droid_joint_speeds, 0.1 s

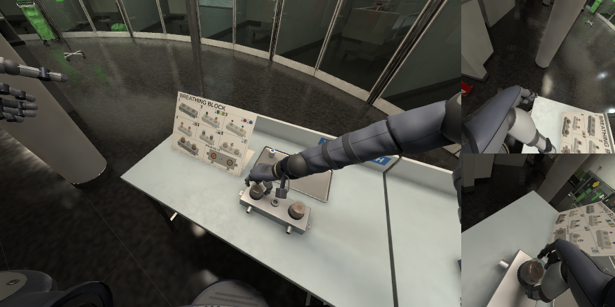R joints 107 21 -146 103 43 -2 58, 488 -48 90, 1 1 -100, 39 92 1, 39, tips 14 10 124, 15 84 126, 7 44 74, -10 40 66, -21 39 60. L joints 36 112 4 128 95 -92 149, 394 410 508, 71 -27 -65, 6 -90 43, 96, tips 15 12 123, 21 -106 124, 4 -106 125, -13 -107 122, -28 -104 102. Torso joints 770. Base. Camera 130 11 661, 68 8 -73, 12 -99 0

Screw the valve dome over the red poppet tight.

[-0.02, 0.01, 0.02, 0.00, -0.02, -0.01, -0.01, 0.59, 0.000, 0.000, 0.000, 0.000, 0.000, 0.000, 0.000, 0.000, 0.000, 0.000, 0.000, 0.000, 0.000, 0.000, 0.000, 0.03, -0.02, -0.04, -0.01, -0.02, -0.01, -0.02, 0.00, 0.000, 0.000, 0.000, 0.000, 0.000, 0.000, 0.000, 0.000, 0.000, 0.000, 0.000, 0.000, 0.000, 0.000, 0.000, 0.001, 0.000, 0.000, 0.00]
